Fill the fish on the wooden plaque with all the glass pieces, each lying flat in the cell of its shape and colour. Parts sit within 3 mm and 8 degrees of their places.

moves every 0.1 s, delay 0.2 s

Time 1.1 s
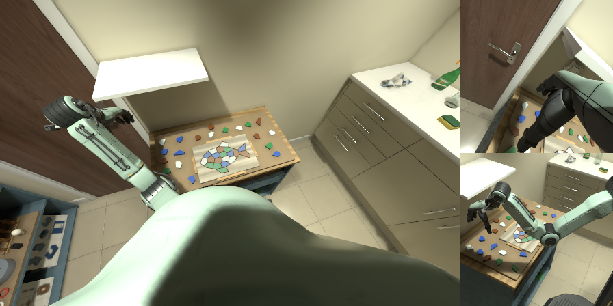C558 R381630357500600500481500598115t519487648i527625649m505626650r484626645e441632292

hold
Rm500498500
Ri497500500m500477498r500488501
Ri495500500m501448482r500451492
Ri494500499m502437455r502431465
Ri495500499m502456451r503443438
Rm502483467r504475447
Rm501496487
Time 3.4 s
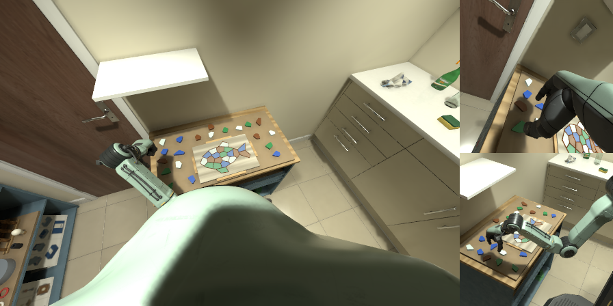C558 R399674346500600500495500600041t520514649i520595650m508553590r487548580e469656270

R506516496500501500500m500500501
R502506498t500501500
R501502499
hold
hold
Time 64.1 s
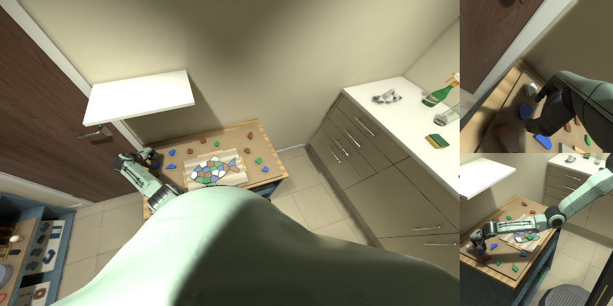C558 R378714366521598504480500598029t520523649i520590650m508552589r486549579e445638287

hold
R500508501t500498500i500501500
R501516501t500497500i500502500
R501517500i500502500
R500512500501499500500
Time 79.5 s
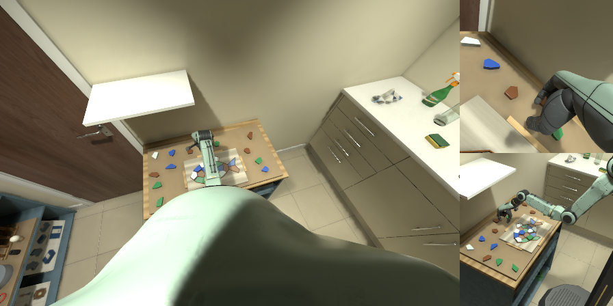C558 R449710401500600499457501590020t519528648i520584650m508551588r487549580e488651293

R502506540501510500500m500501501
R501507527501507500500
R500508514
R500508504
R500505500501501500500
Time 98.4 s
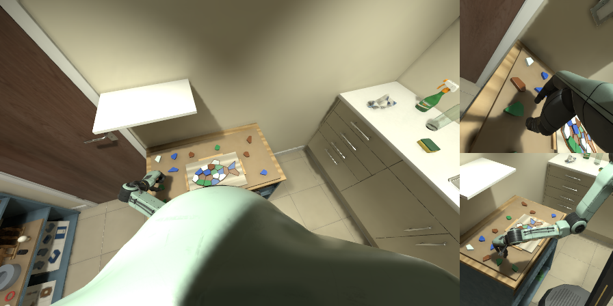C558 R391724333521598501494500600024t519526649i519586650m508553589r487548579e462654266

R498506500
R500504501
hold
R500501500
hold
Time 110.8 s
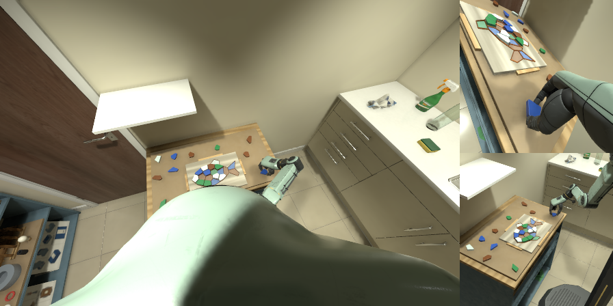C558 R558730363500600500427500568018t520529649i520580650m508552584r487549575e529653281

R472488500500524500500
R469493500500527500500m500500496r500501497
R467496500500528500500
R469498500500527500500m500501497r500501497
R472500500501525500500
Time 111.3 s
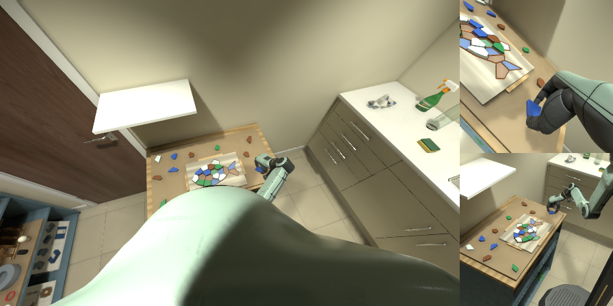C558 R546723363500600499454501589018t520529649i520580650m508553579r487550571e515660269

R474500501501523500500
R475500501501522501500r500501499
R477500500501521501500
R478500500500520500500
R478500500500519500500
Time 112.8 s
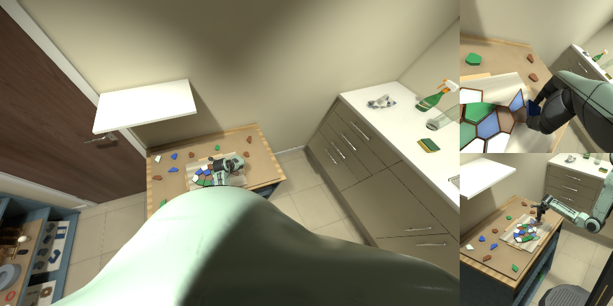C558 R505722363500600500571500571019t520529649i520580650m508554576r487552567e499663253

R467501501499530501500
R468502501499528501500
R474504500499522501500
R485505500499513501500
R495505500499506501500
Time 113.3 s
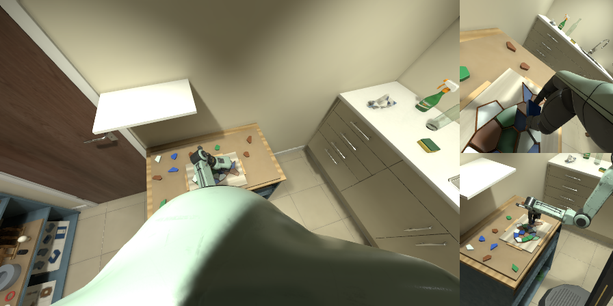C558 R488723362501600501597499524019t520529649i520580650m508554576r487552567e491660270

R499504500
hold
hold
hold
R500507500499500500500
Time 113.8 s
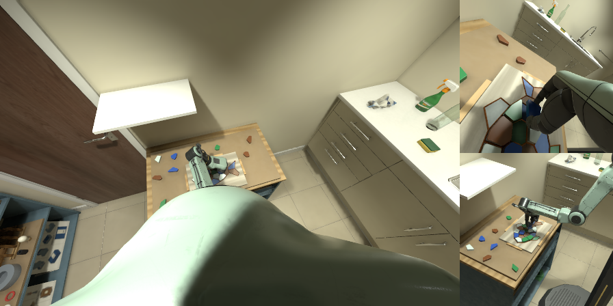C558 R484725362500600500599500511019t520529649i520580650m508554576r487552567e488658276

R501513500
R501513500
R501509500
R500506499
R500503500
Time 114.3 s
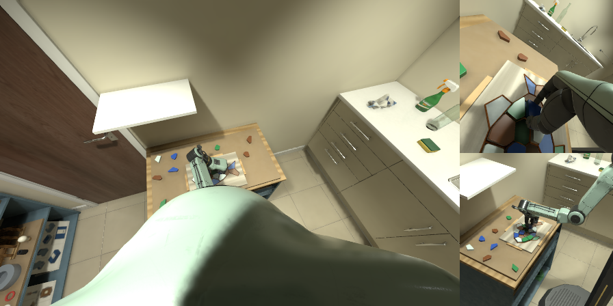C558 R484730362500600499599500511019t520529649i520580650m508554576r487552567e488658277

R500502500
hold
hold
hold
Rt500504499i500497499
R500501500500501500500t499500500i500499500
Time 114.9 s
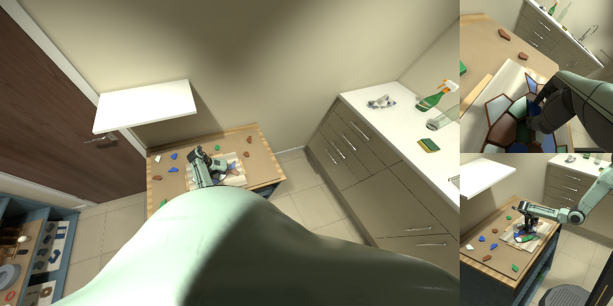C558 R484731362500600500599500511019t520529649i520580650m508554576r487552567e488658277

Rt500499500i500501500
R500499500
R500495500t500499500i500501500
R500491500500499500500t500499500i500501500
R500487502500497500500t500496500i499504500
R499484506500494500500t500497500i499505500m500499506r500498505
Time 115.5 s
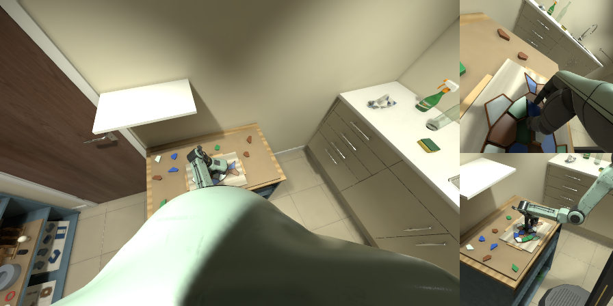C558 R484731362500600500599500510021t519528649i520582650m508554576r487552567e488658277

R497484516500485500500t500499500m500498509r500499506
R495487527500475500500m500499509r500499506
R494492536500466500500m500500503r500499506
R494497542500461500500m500500503r500499506
R494499542501461500500m500500503r500499504
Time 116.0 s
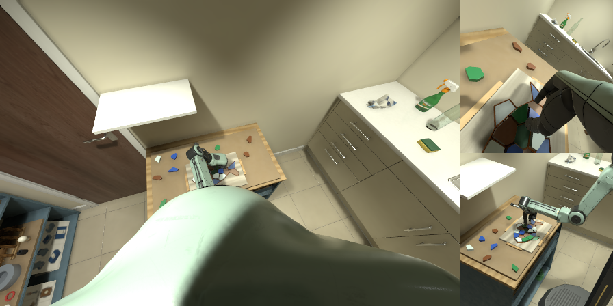C558 R483723369500600499594500533025t519525649i519587650m508552585r487550573e488658276

R493499539502464501500
R493500536502466501500m500501502
R495500533501468501500r500500501
R495499531501470501500
R495500530501472501500
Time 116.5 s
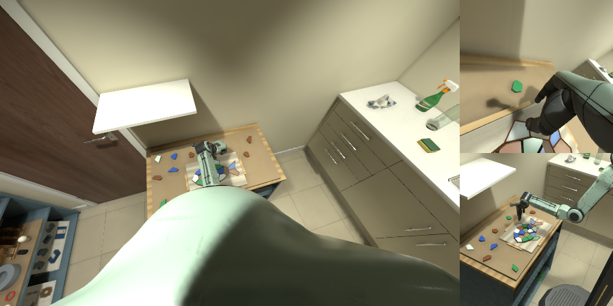C558 R478722392501600499546501589026t519525649i519588650m508552588r487549579e491657282

R496502528501474501500
R496503527501475501500
R496504525501477501500
R497506522501480501500
R498508514501487501500
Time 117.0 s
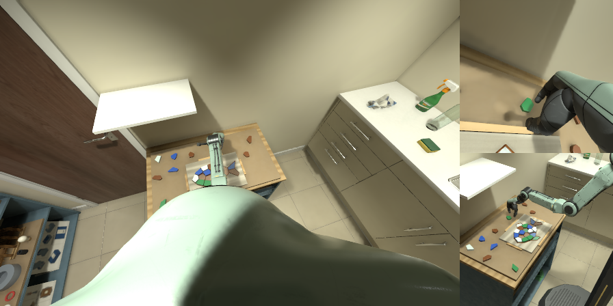C558 R476723406501600499501501600026t519525649i519588650m508552589r487549580e493652293

R499508506501494501500
R500506501
R500504500
hold
hold
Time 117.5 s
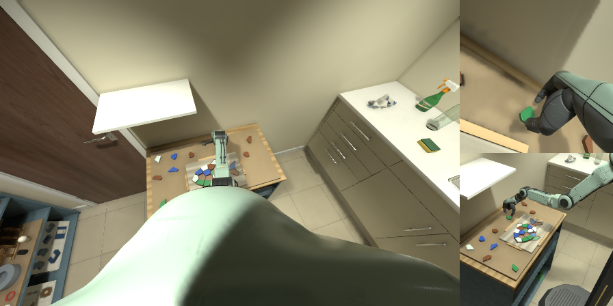C558 R475727413500600500480500598026t519525649i519588650m508552589r487549580e494648302

hold
hold
R500506500t500497500i500502500
R500513500500499500500t500494500i500505500
R500514500
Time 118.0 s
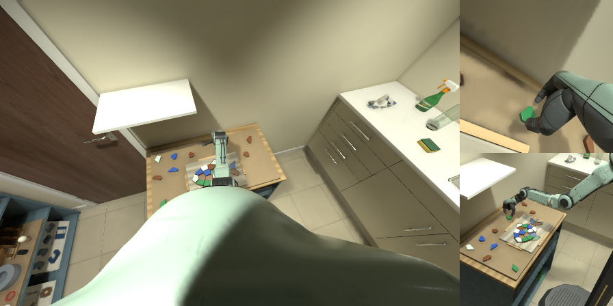C558 R475727413500600500480500598026t519525649i519588650m508552589r487549580e494648301

R500511500
R500508500
R500506500
R500504500
R500503500
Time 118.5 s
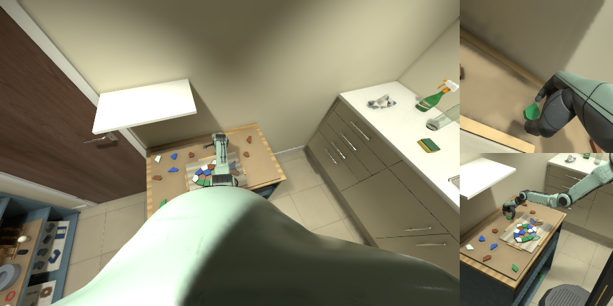C558 R475734413500600500479500598034t519520649i519593650m508552589r487549580e494646305

hold
hold
hold
R500501500t500504500i500497500
Rt500507500i500494500
Ri500494500
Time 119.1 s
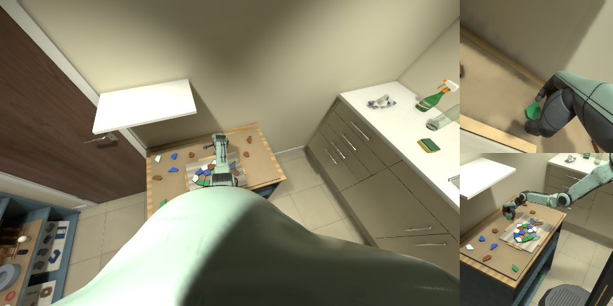C558 R475735413500600500479500598034t519520649i519593650m508552589r487549580e494645305

Rt500505500i500494500
Rt500504500i501493500
Rt500501499i500496499
Rt501506499i501493499m500500498r500500498
Rt501508498i501492498m500500496r500500496
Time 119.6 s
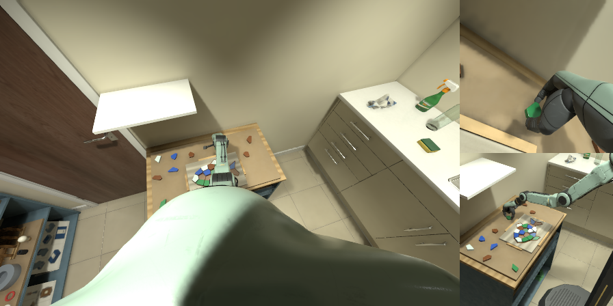C558 R475735413500600500479500598024t519526649i519586651m508552589r487549580e494645305

R500495500
R500489499500499500500t500509499i501492499m500500496r500500496
R500483498500498500500i501492499m500500496r500500497
R500478496499495500500m500500496r500500497
R500477491498487500500m500500496r500501497
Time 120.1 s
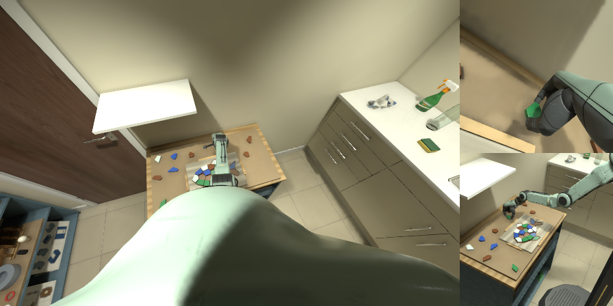C558 R475733413500600500479500598024t520526648i520585650m508552584r487549575e494646304

R499480484498479499500
R498487479498473499500m500500496r500501497
R498494476497469499500
R497498475496467499500m500501498r500501497
R497499473496465498500
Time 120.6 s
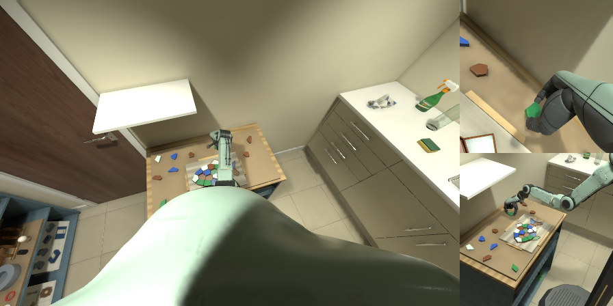C558 R474723405502600498446503584023t519526649i520585650m508553577r487550570e498650298

R497500470497462497500
R497500467497459497500
R497500464497456496500
R496500462498453495500
R496500461499452495500
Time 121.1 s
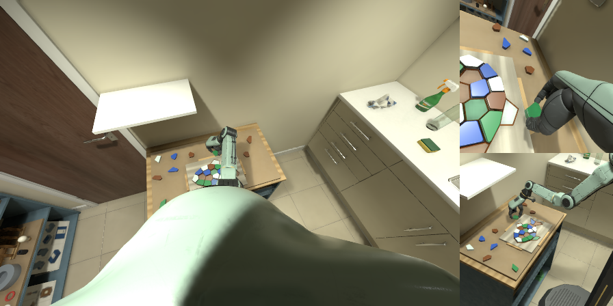C558 R474722388510599498405511528024t519526649i520585650m508554576r487551568e499648301

R496500460499452495500
R497501459500452495500
R497501463500456496500
R498502470500464497500
R499503479500475498500
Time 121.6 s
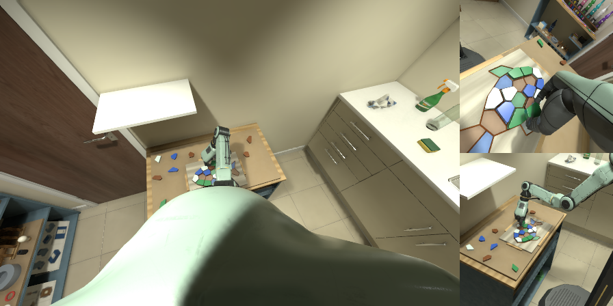C558 R473722367516598513420520444024t519526649i520585650m508554576r487551568e494651296

R500503489500486499500
R500503496499494499500
R500502499
hold
hold
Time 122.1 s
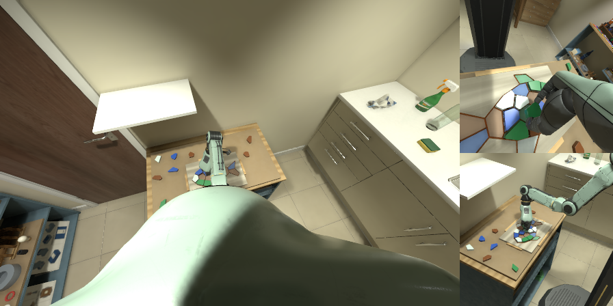C558 R472723360513597518443522421024t519526649i520585650m508554576r487551568e492652293

hold
R500507499
R501513499
R501513500t502508498m500501499r500501499
R501510500
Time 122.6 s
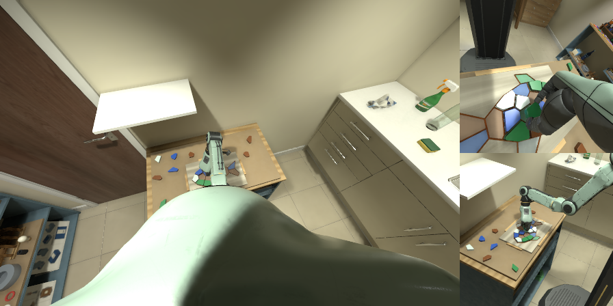C558 R472727360513598517443522421024t519526649i520585650m508554576r487551568e492652293

R500507500501500500500
R500503499
R500501499
hold
hold
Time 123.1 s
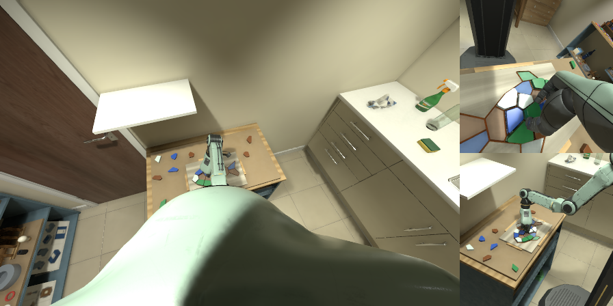C558 R472730359513597518443523421024t521526648i520585650m508554575r487552567e493652293

hold
R500501501t500504499i501496499
Rt500501500i500499500
Rt500499500i500501500
hold
R500496499t500499500i500501500
R500492500t500499500i500501500
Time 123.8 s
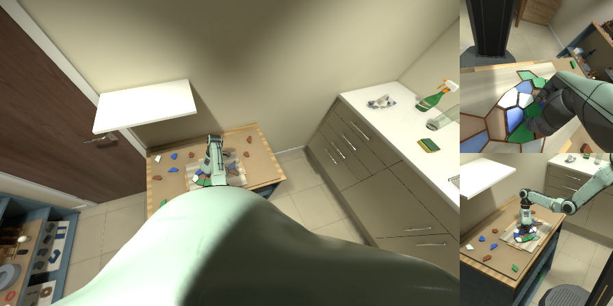C558 R472730360513597518443523421026t520525648i520587650m508554575r487552567e493652293

R498488502500502500500t500496500i500505500m500499505r500498504
R494485505500505501500m500499507r500498506
R485486514500512503500t500498500m500500507r500499506
R475489523499520505500t499500500i500500499m500500507r500499507
R465494531500528508500m499499506r500499506
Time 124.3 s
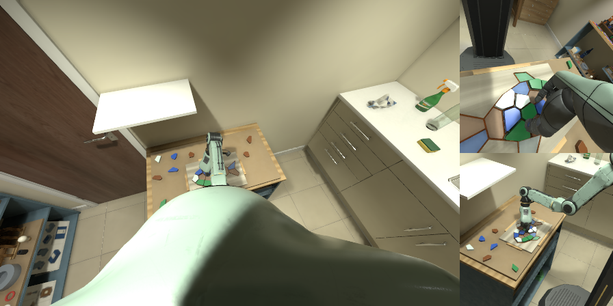C558 R470724361513598518438522425032t520522648i520591650m508553581r487550572e492651295

R459498537502533509500m499499505r500499505
R457499539503535509500
R456499539505536509500
R456501538506536509500
R458502536507534508500
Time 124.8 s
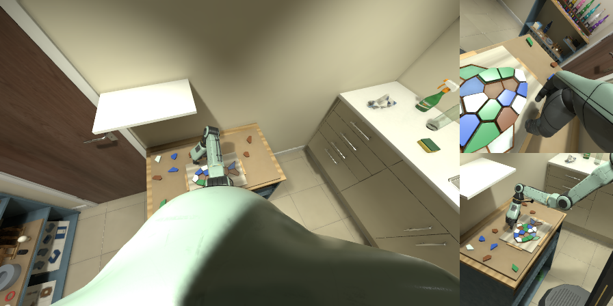C558 R449722379509599513405512472031t519522648i520591650m507552589r487548579e488646303

R463505531507529506500
R471507524507523505500
R483508514505514503500
R492508506503506501500
R497506502502502501500
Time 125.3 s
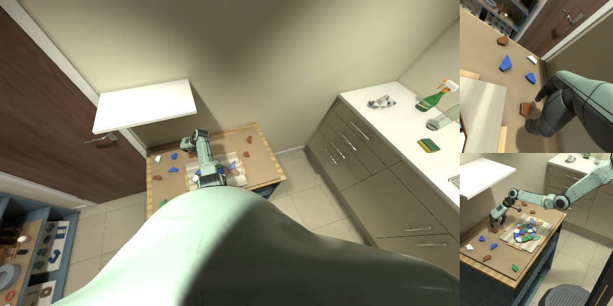C558 R430725395506598518403501525031t519522648i520591650m507552589r487548580e482645303

R500504501
R501503500
hold
hold
R500508499
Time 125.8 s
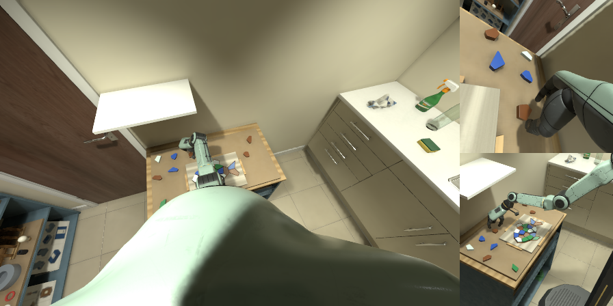C558 R429727397506598520404500528031t519522648i520591650m507552589r487548580e482644304

R501516499
R502516499
R501512499
R500508499
R500505500
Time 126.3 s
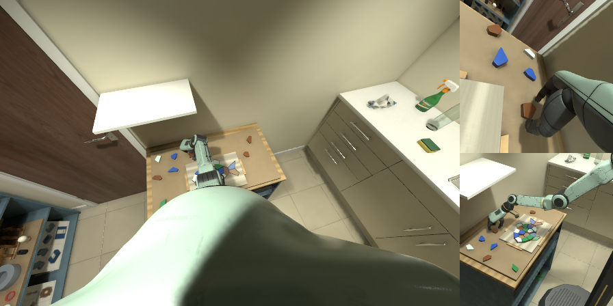C558 R429733396506598520404500528031t519522648i520591650m507552589r487548580e481643306

hold
hold
hold
hold
R500501500t500503500i500498500
Rt500504500i500496500
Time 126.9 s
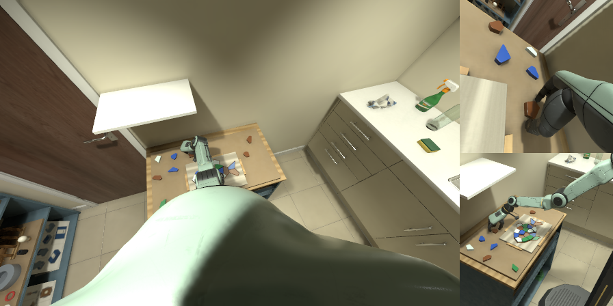C558 R429735396506598520404500528031t519522648i520591650m507552589r487548580e481642307

Rt500504500
Rt500504500i500496500
Ri500497500
Rt500503500i500497500
Rt500503500i500497500
Rt500504500i500496500
R500496500t500501500i500498500
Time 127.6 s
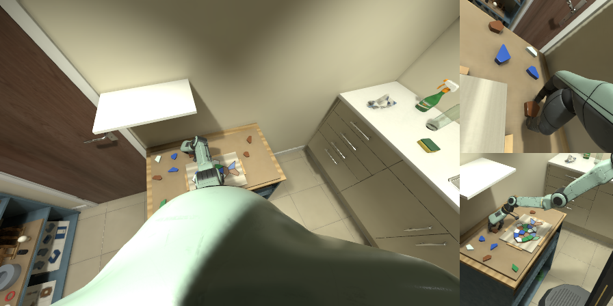C558 R429735396506598520404500528022t520528649i520586650m507552589r487548580e481642307

R500490500t500505499i500495499m500500497r500500497
R500483499500501500500t500506499i500494499m501500496r500500496
R501478497500504499500t500508499i500492499m501500496
R503479493499511499500m500500496r500500497
R505481490499517499500i501492499m500500496r500500497
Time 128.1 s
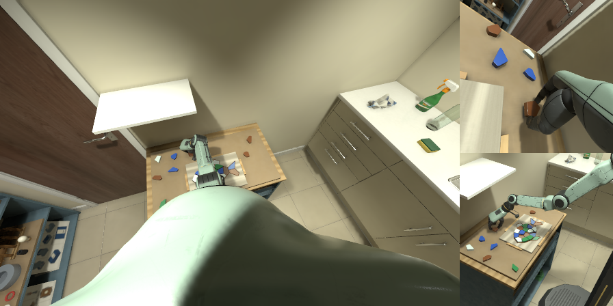C558 R429730396506598520404500530020t519529649i520585650m508552586r487549576e482644304

R506487488499521498500m500500496r500500497
R506493488499524498500m500500496r500501497
R506497488499525498500t501508498m500500496r500501497
R506498487499525498500
R507500487499525498500m500501498r500501497
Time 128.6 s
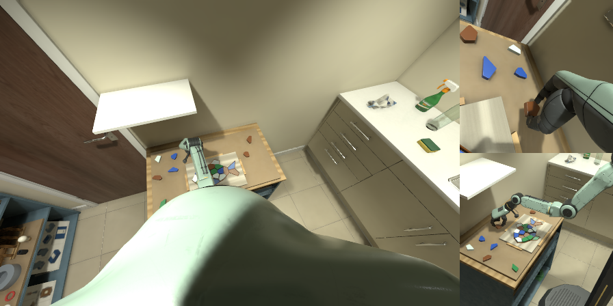C558 R433722389516598513425504566020t519530649i520584650m508553578r487549571e483654287

R507500487499525498500
R507500486498526499500
R508500486498528499500t500507499m500501499r500502499
R509501485497529499500
R509500484497530499500
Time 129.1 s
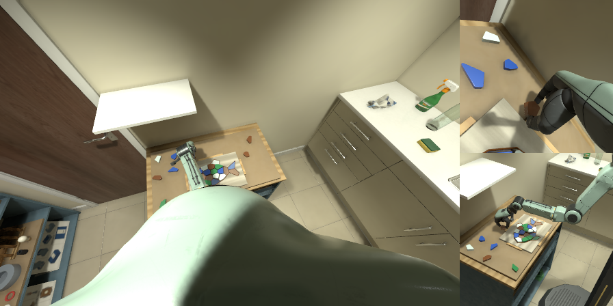C558 R437722382521598502460507591020t520530648i520585650m508554576r487551568e483656280

R510500483497533499500
R511500482497535499500
R512501480496538500500
R514501478496541501500
R515500477496543501500
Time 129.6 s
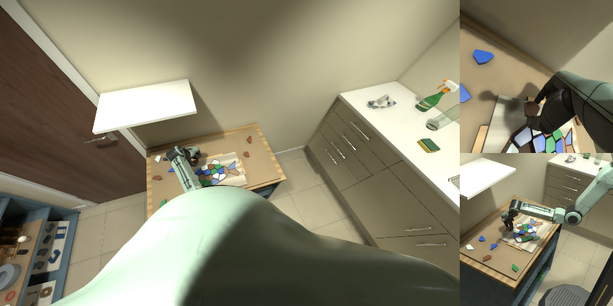C558 R443722372517597485521511597021t519529649i520584650m508554576r487552567e480656279

R515500475495545502500
R516501474496546503500
R517501473496546503500
R515501476497540503500
R512501481497532502500
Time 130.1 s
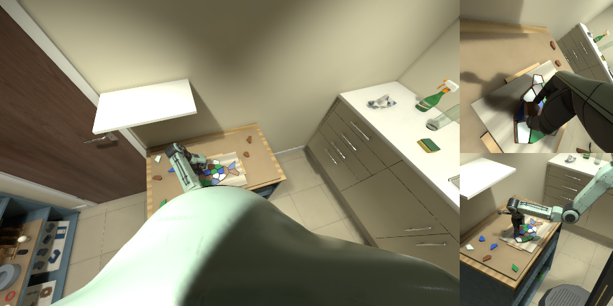C558 R451722358494597475585518549021t519529649i520584650m508554576r487552567e477654282

R507502487498521502500
R503503493498510501500
R501503497498504500500
R500502500
R500501500
